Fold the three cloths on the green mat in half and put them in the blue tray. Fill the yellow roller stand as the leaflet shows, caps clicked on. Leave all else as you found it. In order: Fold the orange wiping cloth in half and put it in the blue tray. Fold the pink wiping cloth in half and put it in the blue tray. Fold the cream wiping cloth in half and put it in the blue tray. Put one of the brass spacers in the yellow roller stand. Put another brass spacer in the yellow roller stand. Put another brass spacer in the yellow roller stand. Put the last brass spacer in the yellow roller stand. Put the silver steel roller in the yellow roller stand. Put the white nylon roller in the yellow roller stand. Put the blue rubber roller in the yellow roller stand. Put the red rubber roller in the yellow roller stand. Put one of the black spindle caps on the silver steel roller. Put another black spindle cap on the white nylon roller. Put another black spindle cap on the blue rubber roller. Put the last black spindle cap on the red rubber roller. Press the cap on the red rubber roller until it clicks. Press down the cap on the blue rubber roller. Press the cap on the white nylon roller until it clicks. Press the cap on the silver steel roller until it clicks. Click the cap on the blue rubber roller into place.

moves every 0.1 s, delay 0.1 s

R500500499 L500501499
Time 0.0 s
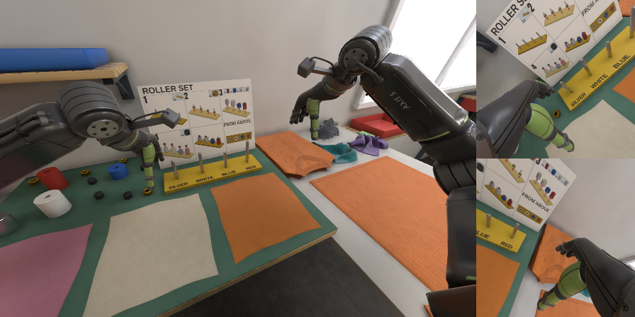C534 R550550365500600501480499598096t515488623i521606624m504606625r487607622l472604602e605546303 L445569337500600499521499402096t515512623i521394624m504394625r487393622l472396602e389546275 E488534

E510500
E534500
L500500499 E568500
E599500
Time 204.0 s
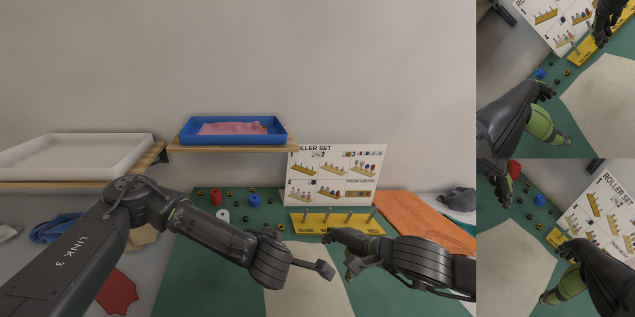C531 R573626314500600503486497599086t515496624i521597625m504597625r488598622l473596607e634561240 L524627313500600503479503402085t515503625i521403625m504403626r487402622l473404607e448566311 E500532

R506539495499500500500 L506540496e509524497
R504531497 L504531497
R503522498 L502522498500500500500
R501512499 L501512499
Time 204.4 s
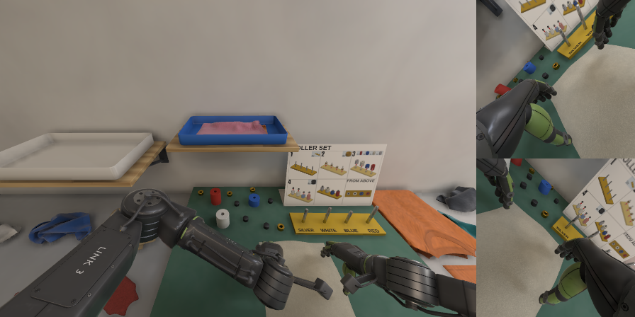C531 R575640313499600502486498599086t515496624i521597625m504597625r488598622l473596607e634563242 L526641312500600503479503402085t515503625i521403625m504403626r487402622l473404607e451574310 E500532

hold
R499500499
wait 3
R498500500 L498500500
R498499500 L497500500
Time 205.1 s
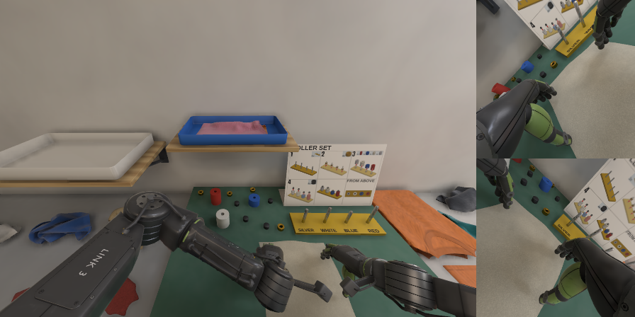C531 R576641313500600502486498599086t515496624i521597625m504597625r488598622l473596607e633563242 L526642312500600503479503402085t515503625i521403625m504403626r487402622l473404607e451574310 E500532

hold
L499501499
hold
hold
R500505499 L501504499
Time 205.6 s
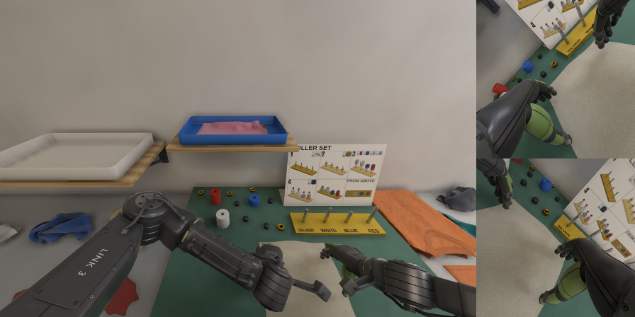C531 R575641313500600502486498599086t515496624i521597625m504597625r488598622l473596607e633563242 L526642312500600503479503402085t515503625i521403625m504403626r487402622l473404607e450574310 E500532

R502509498 L502509498
R503511498 L503512498
R503512498 L503512498
R501511498 L501511499
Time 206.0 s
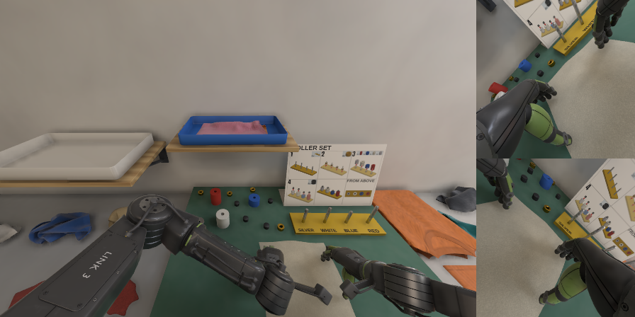C531 R577645312499600502486498599086t515496624i521597625m504597625r488598622l473596607e633564243 L527646312500600503479503402085t515503625i521403625m504403626r487402622l473404607e452578309 E500532

R500509498 L500509499
R500508499 L499508499
R499506499 L499507499e498508498
R499504499 Le497511497
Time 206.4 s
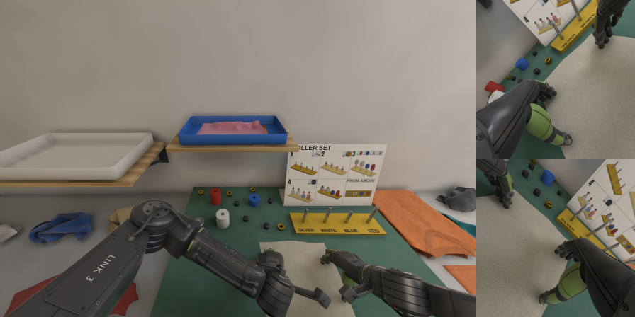C531 R577648312499600502486498599086t514496624i521597625m504597625r488598622l473596607e633565244 L528649312500600503479503402086t514504624i521403625m504403626r487402622l473404607e452580308 E500532

R499503499 L498504499t501500500
hold
Rt502501500
Lt501500500
hold
Rt502502500i500499500m500499500r500496500l500499501 Lt501499500r500504500l500501501
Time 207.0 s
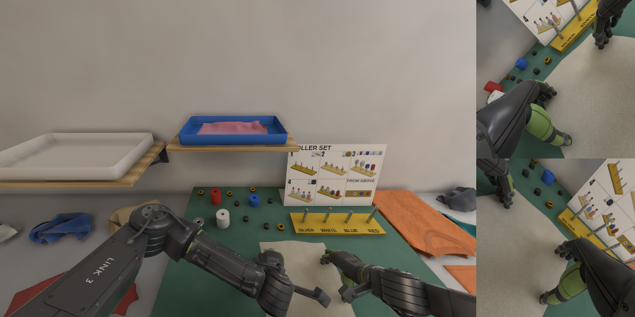C531 R577648312500600502486498599087t514496624i521597625m504597625r488598622l473596607e633565245 L528649312500600502479502402086t514504624i521403625m504403626r487402622l473404607e452582308 E500532

Rt501508501i500496500m500498500r500493500l500497501 L499504500t501494501i499503501m500501500r500506500l500503501
R499503500t501515502i500492501m500495500 L499504501t501496500i500503500m500504500r500503500l500501500
R499503501t502526501i500488501m500492500r500496500l500497501 Lt501488502i500505501m500503500r500502500l500501500
R499503502t503534499i499485501m500489500 L498504502t502472501i500512501m500506500r500502500
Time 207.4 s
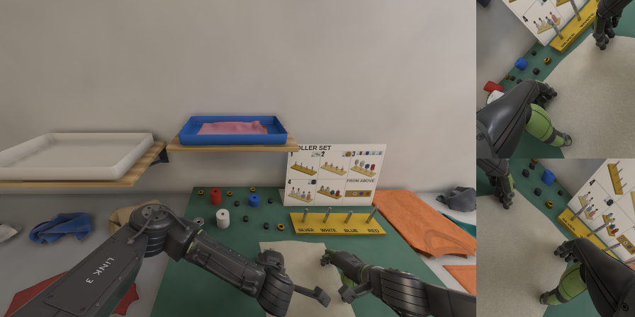C531 R577648313500600502486498599078t513499625i521589626m504594625r488591622l473593608e633565245 L528649312500600502479502402083t514504624i521407626m504405626r487407622l473406607e452582309 E500532

R500503504t503538497i499486500m500490500r500498500l500498501 L499504503t503455496i499520500m500510499r500503500l500502501
Rt503532496i500488499m500491500r500495500l500496501 L499504505t504450493i499520499m500511499
R500504505t502523495i500489497m500489499r500487500l500487501 L498505507t505455490i500516497m500510499r500504500l500504502
R500504504t501509497i500491498m500488499r500485500l499487501e499499505 L498505506t501520500i501488499m500499500r500504500l500504501
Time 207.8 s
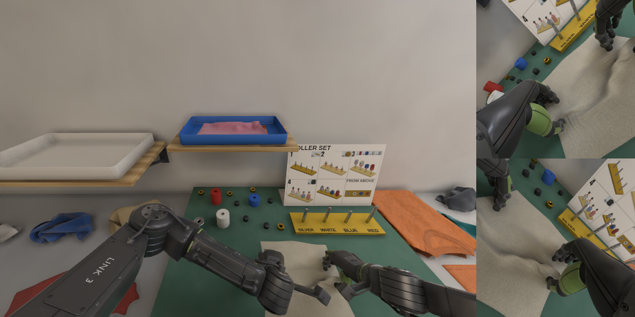C531 R577648314499600502486498599028t516534622i520573625m504581625r488584622l473585609e633565246 L528649313500600502479502402019t517458620i521430625m504417625r487410622l473408608e452582308 E500532

R500503501t500495501i500499500m500495500r500492500l500493501 L498504501t498537505i501479500m500495501r500501500l500501501
R500502500t499485503i500506501m500500501r500500499l500501500 L498503501t498524504i500485501m500504501r500509500l500507501
R500502500t499474503i501516501m500509501r500510500l501509500 Lt498522501i500492500m500499501r500501500l500501500
Rt499482502i501509501m500503501r500504500l500503499 L498505499t498521501i500502500m500501500r500501500l500501500
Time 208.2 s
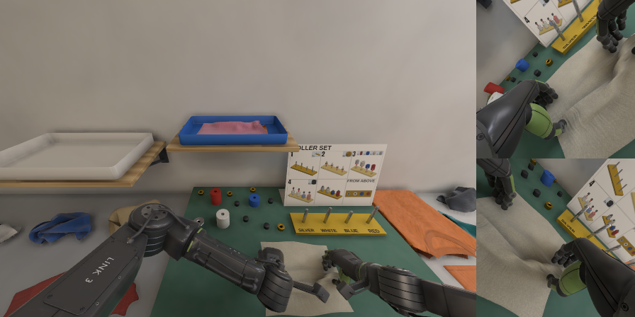C531 R577648315499600503486497599036t516526623i521576625m504578625r488579621l472583610e633564247 L528649314500600503479503402047t516478623i521413625m504418626r487417622l473415610e452582308 E500532

R500503500t499478501i501510500m500507501r500505500l500504499 L498505499t498523500i500502500m500498500
Ri500502500m500503501r500501500l500500499 L498505498i500505500m500502500r500502500l500502500
R500504499t498482501i500501500r500501500 L498506497t498520499
R500504499i500496500m500501500r500498500l500498500 L498506497t499509500i500504500m500503500r500504500l500503500
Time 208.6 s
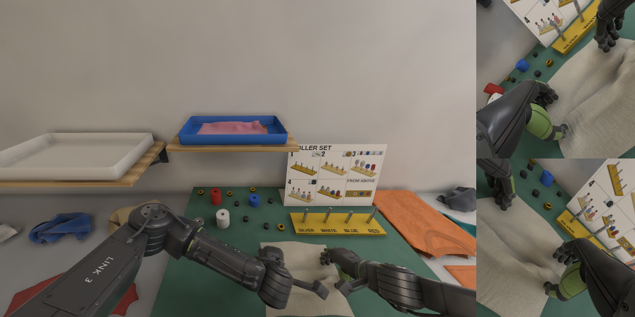C531 R577648316499600503486497599053t516514624i521584625m504582625r488583622l472585609e633564247 L528649315500600503479503402054t515487624i521417626m504418626r487417622l473415609e452581308 E500532

R500504499t499494501i500499500r500495500l500496500 L498506498t500497500m500502499r500505500l500505500
Rt500505500i500498500m500498500r500494500l500495500 Lt500500501m500501500r500502500l500501500
Rt501512499i499496500m500496500 Lt500493500i500505499m500504499r500506500l500506500
Rt501516498i499494499m500495499 Lt500502501i500501500m500501500r500499500l500499500
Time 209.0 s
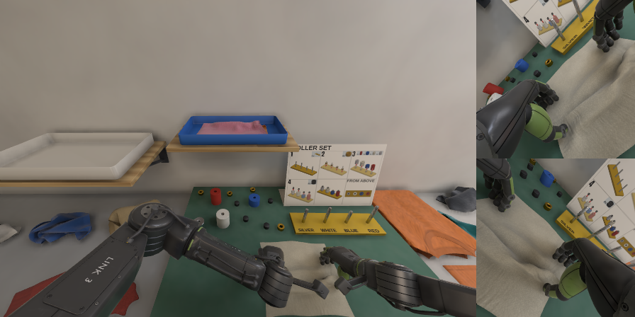C531 R576648316499600502486498599051t515515624i521580625m504582625r488578622l472580609e633564248 L529649315500600502479502402049t515484624i521421625m504420625r487421622l473419609e452581309 E500532

R501504500t501513498m500495499r500498500l500498500 Li500499500m500499500l500498500
Rt501509499i500498500r500497500l500497500 Lt500505500
Rt500507499m500498500r500497500l500497500 Lt500505500m500499500
Rt500506500i500501501l500498500 Lt500508500i500497500m500498500r500497500l500497500
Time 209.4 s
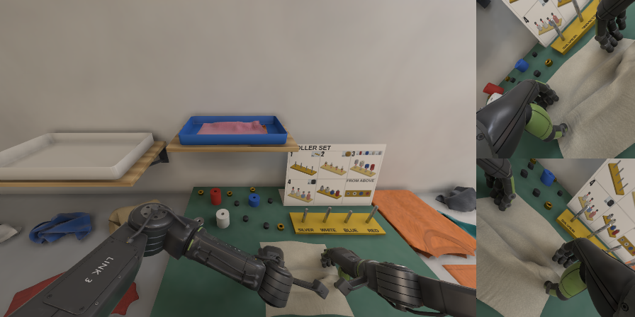C531 R577648316499600501486498599044t515518624i521576625m504577625r488575622l472577609e633564248 L528649316500600502479502402050t515484624i521420625m504420625r487419622l473417610e452581309 E500532

R500504502t500504500r499500500l501500500 L498505498t500508501m500498500
R500504503t500501500i501500500m500501500 L497505497t500511501i500496500m500496500r500496500l500496500
Rt500506500i500497500m500500501r500497500l500497500 L498505496t500512501
R501504503t501512499i500495499m500498500 L498506495t499516500i500496500m500496500r500496500l500497500
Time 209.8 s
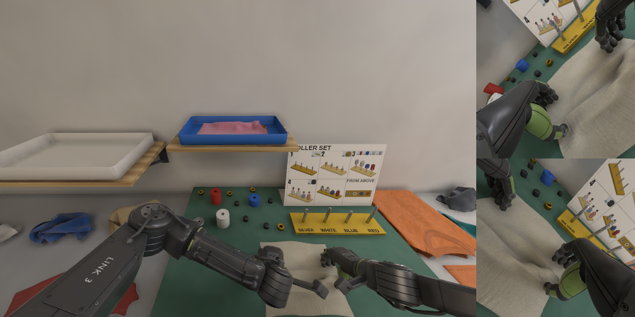C531 R576648316499600501486499599046t515515624i521575625m504577625r487574622l473576609e633564248 L528649315500600503479503402054t516485624i521416625m504416625r487415622l472413609e452581308 E500532

Rt502521497i500491499m500496500 L498506494t499518499m500497500
R501504503t502532493i500488498m500494499 L497506493t499520499i500497500m500497500r500497500l500498499
Rt503536490i500488497m500492498r500499500l500499500 Lt500522498i500497500m500497500r500497500l500498499
R500504503t502525492i500490497m500492498r500496500l500496500 L498506494t500523497i500496500m500495500r500495500l500496498
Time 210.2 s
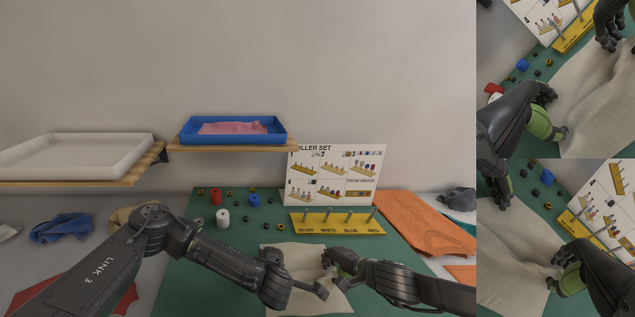C531 R576649317499600502486498599010t517541619i521562623m504570624r487571622l473573609e632565249 L528649314500600503479503402063t515491625i521412625m504412625r487412622l472410609e451582308 E500532

R500502501t500503500i500496500m500495500r500494500l500493500 L498506493t500523497l500496499
Rt499496503i500499501m500497501r500494500 L498506492t500523496i500496500m500496500r500496500l500496499
R500502499t499492504i500501501m500499501r500498500l500498500 L497506492t501519496m500497500
R500502500t499488504i500505501m500500501r500502500l500502500 L498505493t501515496i500495500m500496500r500496500l500497499
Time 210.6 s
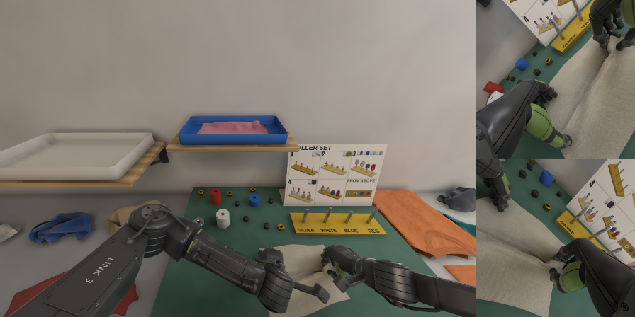C531 R576649318499600503486497599007t516541620i521560624m504567624r487565622l472567609e632565249 L528650313500600502479502402090t515511622i521407625m504406625r487406622l472405607e452582308 E500532

R500502500t499485504i500507502r500504500l500504500 L498504495t501507498
R500502500t499488503m500500502r500501500l500501500 L499503496t501502500i500496500m500497501r500496500l500497498
R500503500t499489503 L499503496t500497502m501497501
R500503500t498489502i500504501m499500501 L499503495t500494502
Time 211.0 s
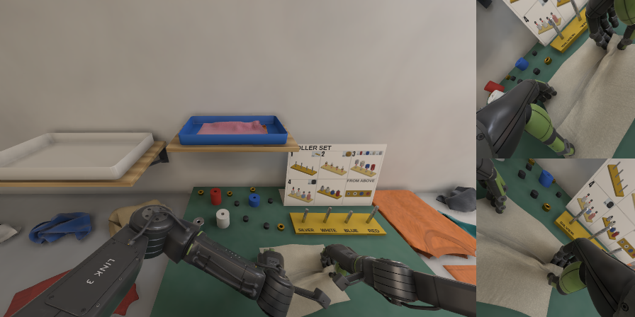C531 R576648319499600503486497599017t516533623i521565625m504565625r487567622l472569609e632565250 L528650312500600503479503402096t515516622i521402625m503402625r487402622l473404607e452583308 E500532

Rt498488502 Lt501493501
Rt498488502 Lt500491503i500502501m500501500r500505500l499501501
Rt499488502 Lt500485504i499505501m500505500r500506500
Rt499489502m500502501 Lt501482504i499507501m500506500
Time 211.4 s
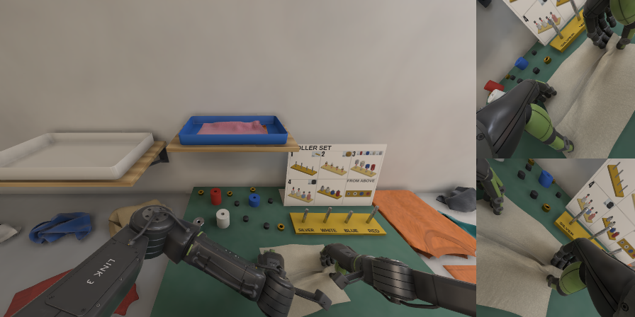C531 R576648319499600503486497599022t515530624i521567626m503566625r487567622l472569609e632565250 L528650311500600502479502402094t514511623i521404626m504401625r487406622l472406607e452583308 E500532

Rt499488502 L498504500t501478503i500508500m500506500
Rt499493501i501500500m501500500r500497500l500497500 Lt501479503
Rt500505499i500495499m501497499r500494500l500494500 Lt501484502i500503500r500501500l500501500
Rt501514496i500490497m500495498 Lt501488501i500499500r500502500l500502501
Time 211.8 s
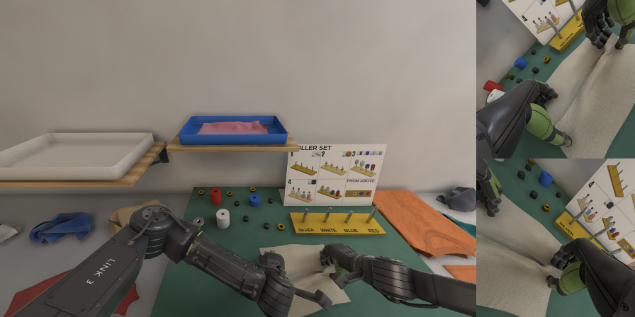C531 R576648319499600503486497599022t515529624i521566625m504565625r487564622l472566609e632565250 L528649310500600501479501402081t514504625i521411626m504405625r487408622l472406608e452583308 E500532

Rt502521493i499487496m500494498 Lt501492501i500498500
Rt502523492i499489497m500494498r500498500 Lt502494501i500497500m500501500
Rt502521491i499489497m500493498r500498500l500498500 Lt502494501r500501500
Rt502518492i500489496r500498500 Lt502495501i500497499
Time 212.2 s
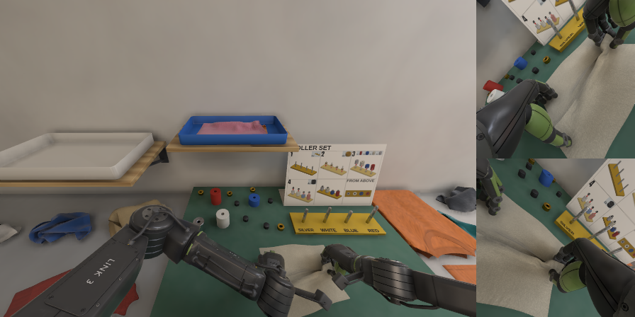C531 R576649319499600503486497599002t516542621i520558624m504560624r487560622l472562609e632565250 L528649310500600502479502402083t514506624i521409626m504406625r487409622l472408608e452583308 E500532

R500501500t503523488i500486494m500492497r500497500l500497500 Lt501495501m500499500
Rt502521490i500486495m500494499r500497500l500497500 Lt501496501
Rt503524487i499483494m501493498r500497500l500497500 Li500499500m500499500l501501500
Rt503525487m501493498 Lr500501500
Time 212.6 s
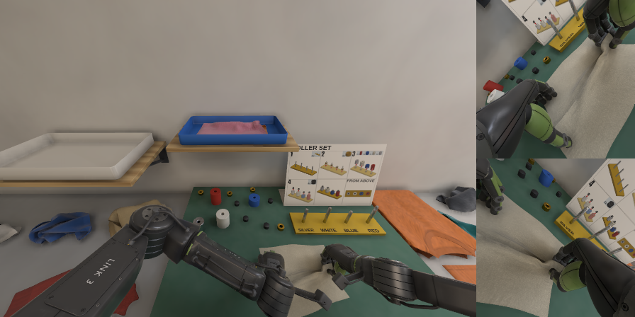C531 R576648319499600503486497599000t517543621i521558624m504557624r487556622l472558609e632565250 L528649311500600502479502402085t514506624i521407625m504406625r487410622l472409608e452583308 E500532

Rt503524488r500498500l500498500
Rt502521490i499484494r500498500l500498500
Rt502518492i499486495m500494498r500498500l501498500
Rt501515494i499488496r500498500l501498500
Rt501513496i499489497m500495499
Rt502523489i499483494m500493497l500499500
Rt504534479i499476489m501489495r500499500l500499500
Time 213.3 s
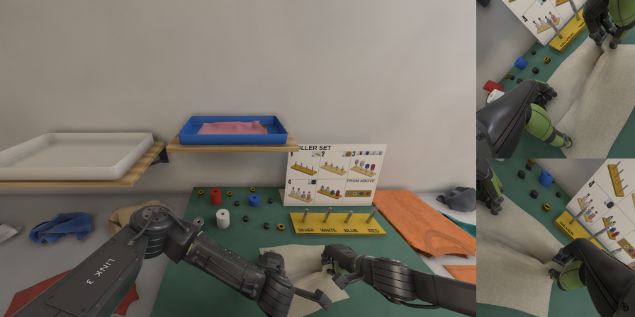C531 R576648319499600503486497599000t516543622i521558625m504556625r487553622l473555609e632565250 L528649311500600502479502402085t514506624i521407626m504406625r487411622l473409608e452583308 E500532

Rt505535478i499475488m501488494r500498500l500498500
Rt505535478
hold
Rt505535478m501488495
hold
R500502500i500474488r500499500
R500500500t505536477m500488494l500499500
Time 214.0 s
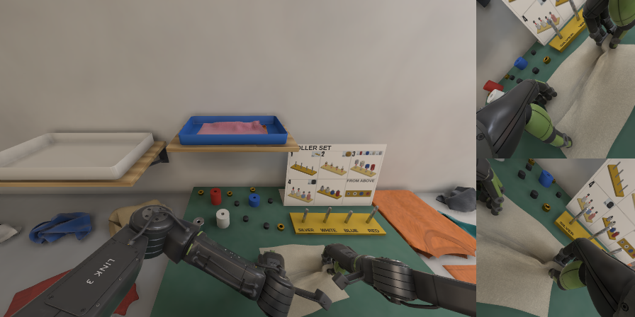C531 R576648319499600503486497599000t516543622i520558625m505555625r487551622l473553609e632565250 L528649311500600502479502402085t514506624i521407626m504406625r487411622l473409608e452583308 E500532

R500497500
R500495500
R499493500t505537477r500499500
R499493500i500473487
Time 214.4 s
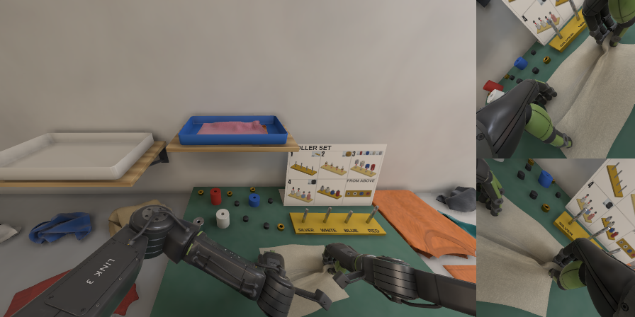C531 R576646318500600502486498599000t516544622i520558626m503553624r487550622l473552609e632564249 L528649311500600502479502402085t514507624i521407626m504406625r487411622l473409608e452583308 E500532

R499494500l500499500
R500495500
Rm502489494
hold
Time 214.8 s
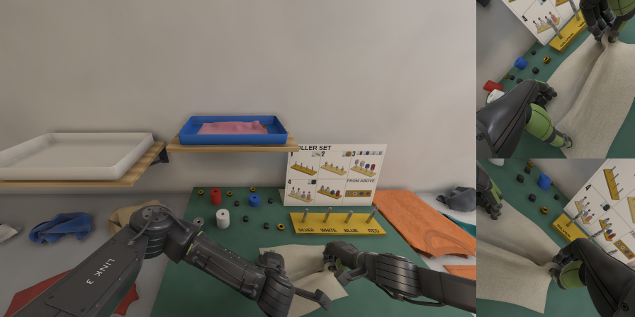C531 R577644318499600502486498599000t516544622i520558626m503553624r487549622l472551609e633563248 L528649311500600502479502402085t514507624i521407626m504406625r487411622l473409608e452583308 E500532

R499500500
hold
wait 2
L498504500i500499500r500499500l500499500
L498504499t501494500r500494500l499495498
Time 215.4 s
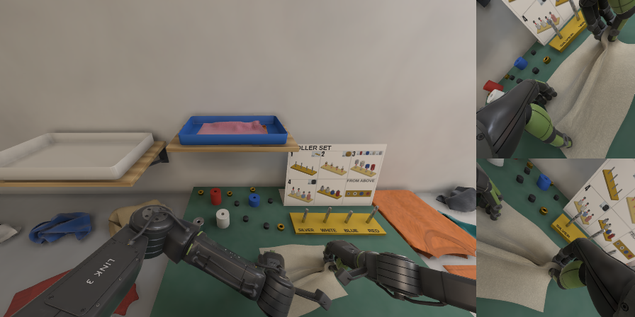C531 R576644319499600502486498599000t517544622i520558626m504553624r487549622l472551609e633563248 L528649311500600502479502402085t514507624i521406626m504406625r487411622l473408608e452583308 E500532

L498504498t501492501i500503500m500502500r500501500l500501501
L497504497t502484502i500508500m500505500
Lt502471502i500514501m500509500r500505499l500503501
L498504498501500500500t503463499i500517499m500511499r500504500l500503501
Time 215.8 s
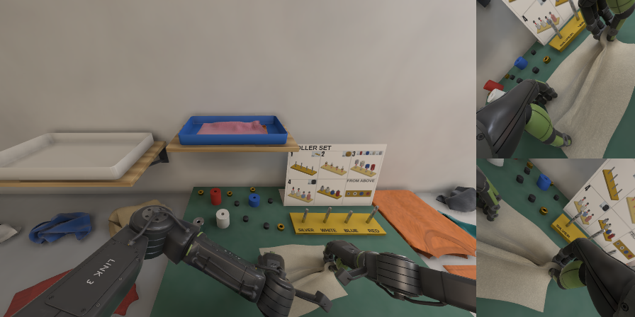C531 R576644319499600502486498599000t517544622i520558626m504553624r487549622l472551609e633563248 L528649309500600501479501402074t514502625i521414626m504411625r487412622l473410609e452583308 E500532

L498505499t503466498r500504500l500504500
L498506501t503472497i500508499m500507500r500506500l500506500
L497506502t503482498i500502500m500505501r500508500l500508500
L497506502t503487498m500504500r500508500l499505500
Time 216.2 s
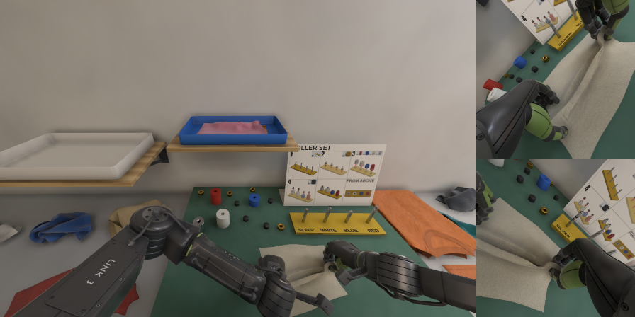C531 R577644319500600502486498599000t517544622i520558626m504553624r487549622l472551609e633563248 L528649308500600501478501402047t513486625i521427625m504421625r487419622l473417609e452583308 E500532

L498506502t502493499i500496500m500501500r500503500l500502500
L498505501501499500500t502499499i500492500m500496500r500497500l500497500
L498505500t502504500i500489500m500493500r500492500l500493500
L498505499t502503500i500493500m500495500r500495500l500495500
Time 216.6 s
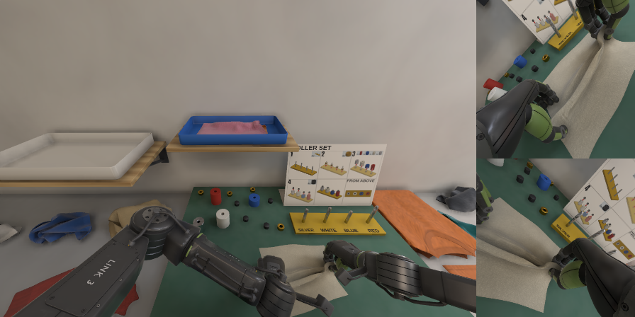C531 R576644319499600502486498599000t517544622i520558626m504553624r487549622l472551609e633563248 L527649308500600501479500402053t514487624i521420625m504419625r487418622l472416609e452584308 E500532

L497505498t502503501m500497501
L497505496t502501501i500502501m500501501r500502500l500503500
Li500502500
L498505496i500502500m500503500
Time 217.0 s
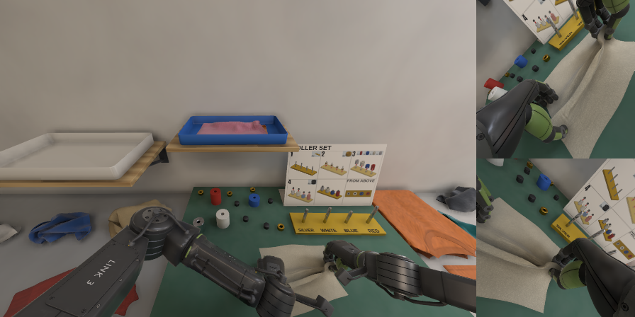C531 R576644318499600502486498599000t517544622i520558626m504553624r487549622l472551609e633563248 L527649307500600501479501402053t514486624i521418625m504417626r487418622l472416609e452584308 E500532

Lt502503501
Lt502504501
Lt503505501
Lt503506500
Lt503508500i500498500m500498500r500498500l500498500
L498506497t503509500
L499505495t503512500i500497500m500496500r500497500l500497500
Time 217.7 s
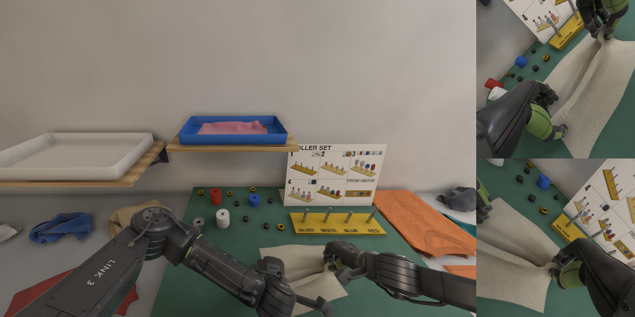C531 R576644318499600502486498599000t517544622i520558626m504553624r487549622l472551609e633563248 L527649307500600501479501402053t514485624i521417625m504418625r487417622l472415609e452584307 E500532

L499505494500499500500t503513500
Lt503516500i500497500m500496500r500497500l500497500
L500505494501499499500t504517500
L500505493t504520499i500496500m500497500r500497500l500498499e502510496
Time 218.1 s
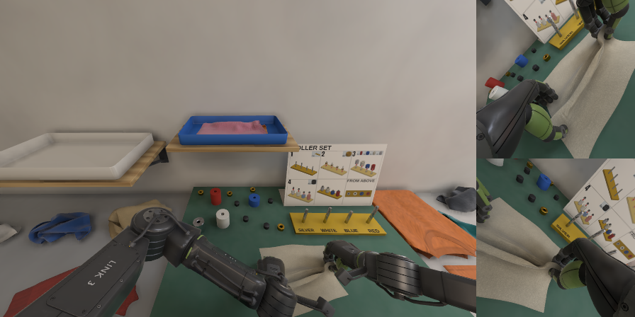C531 R576644318499600502486498599000t517544622i520558626m504553624r487549622l472551609e633563247 L527649307500600502481502402058t514487624i521414625m504414625r487413622l472411609e452584307 E500532

L500506492500499500500t505520499m500498500l501498499
L499506493500498500500t505521498i500497500m500497500r500496500l500497499
L500506493t505521497i500498500r500497500l501499500
L500506492t505521497i500497500m500496500r500496500l500497499e501512495
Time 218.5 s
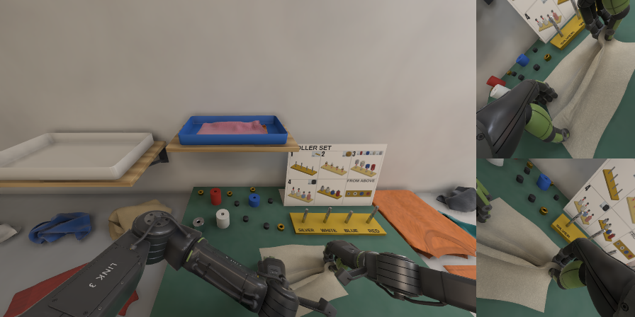C531 R576644318499600502486498599000t517544622i520558626m504553624r487549622l472551609e633563247 L528649306500600502483502402072t515497624i521411625m504411625r487410622l472408608e453586306 E500532

L500506492501499500500t505518497r500498500e500515494
L499505493t504515497i500497500m500497500r500497500l500497499e501514494
L499505494501499500500m500498500e501513494
L500504494501499500500t502510497i500496500m500497500r500497500l500497499e501512494
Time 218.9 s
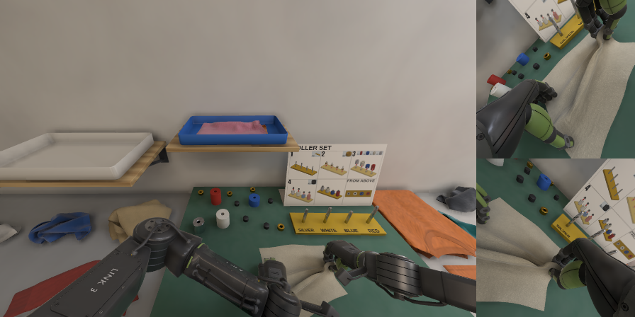C531 R576644318499600502486498599000t517544622i520558626m504553624r487549622l472551609e633563247 L528649305500600502484502401087t518509623i521407625m504406625r487406622l473406607e453591304 E500532

L500504494501498500500t501506498m500497500
L500504495t500505499i500497500m500496500r500497500l500497499
L500503496t499500500i500498500
L500503496500499500500t499498500m501498500e500509496
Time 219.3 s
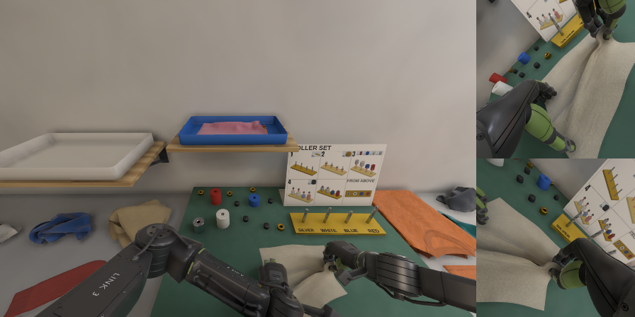C531 R576644318499600502486498599000t517544622i520558626m504553624r487549622l472551609e633563248 L528650303500600503486503401095t517512622i521403625m503402625r487403622l473403606e453593303 E500532

Lt499496500
Lt500495501
Lt500493502
Lt500493502m501501501
